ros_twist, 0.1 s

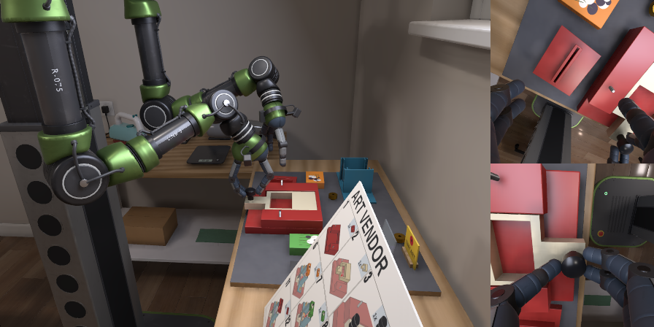R 376 7 81, -1 -1 -100, -99 -13 2, 23, tips 0 -20 144, 12 20 146, -12 19 146. L 432 154 125, 0 0 -100, 41 -91 0, 105, tips 0 62 145, 12 -60 147, -12 -61 146. Base. Camera 479 -817 506, -13 91 -39, 99 12 -5

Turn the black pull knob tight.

right_twist: {linear: {x: 0.000, y: 0.000, z: 0.000}, angular: {x: 0.03, y: -0.01, z: 0.12}}
right_gripper: {position: 0.012}
right_thumb: {thumb_x: 0.000, thumb_y: 0.081, thumb_z: -0.033}
right_index: {index_x: 0.000, index_y: -0.044, index_z: -0.025}
right_middle: {middle_x: 0.000, middle_y: -0.055, middle_z: -0.024}
left_twist: {linear: {x: 0.000, y: 0.000, z: 0.000}, angular: {x: 0.00, y: 0.00, z: 0.00}}
left_gripper: {position: 0.106}
left_thumb: {thumb_x: 0.000, thumb_y: 0.000, thumb_z: 0.000}
left_index: {index_x: 0.000, index_y: 0.000, index_z: 0.000}
left_middle: {middle_x: 0.000, middle_y: 0.000, middle_z: 0.000}
cmd_vel: {linear: {x: 0.000, y: 0.000}, angular: {z: 0.00}}
